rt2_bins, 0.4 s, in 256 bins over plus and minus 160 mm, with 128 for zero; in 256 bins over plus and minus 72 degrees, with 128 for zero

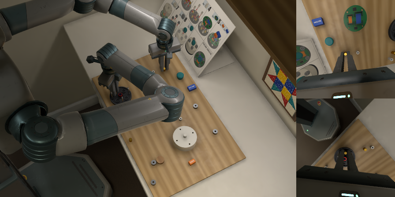R 459 13 37, 0 0 -100, 90 43 0, 12. L 708 -19 33, 0 0 -100, -95 31 0, 12. Base. Camera 34 -846 1534, 30 42 -86, 80 -61 -2

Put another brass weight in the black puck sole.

0 128 128 136 128 128 128 219 128 128 128 128 128 128 235 128 128 128
